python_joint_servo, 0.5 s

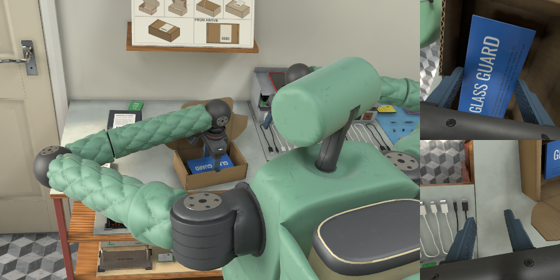R joints 83 64 -82 131 86 -80 67, 612 -232 151, 14 20 -97, 0 98 21, 40. L joints 71 32 -80 123 73 -98 -2, 589 -1 55, 4 0 -100, 100 -1 4, 72. Torso joints 624. Base. Camera -481 509 1062, 72 -33 -61, -36 -93 8
right.servo_j([1.455, 1.118, -1.425, 2.279, 1.504, -1.388, 1.172])
right.gripper.move(0.040)
left.servo_j([1.239, 0.555, -1.395, 2.149, 1.281, -1.713, -0.037])
left.gripper.move(0.072)
torso.move(0.624)
base.move(0.000, 0.000, 0.000)

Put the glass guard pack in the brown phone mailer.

right.servo_j([1.454, 1.121, -1.425, 2.279, 1.504, -1.386, 1.169])
left.servo_j([1.207, 0.556, -1.411, 2.120, 1.267, -1.692, -0.063])
left.gripper.move(0.083)
base.move(0.000, 0.000, -0.001)
